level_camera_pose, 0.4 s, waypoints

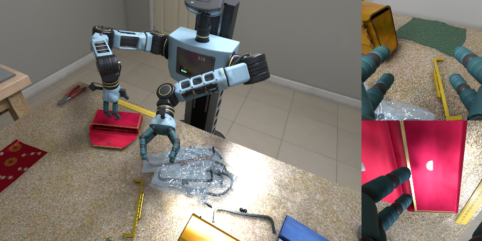R -234 650 730, 0 100 0, 17 0 99, 95, tips 19 -20 131, 19 92 115, -19 91 116, -19 -20 131. L -38 562 443, -10 31 -95, -99 0 11, 70, tips 19 43 131, 19 -43 131, -19 -43 131, -19 43 131. Camera 738, 4 68 73, 100 -5 0
R442663433500600500517500599095t500500500i500500500m500500500r500500500 L490640361490531405401500511070t500500500i500500500m500500500r500500500

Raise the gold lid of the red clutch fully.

R441665431501600510514490599095m500500499 Lr500500501
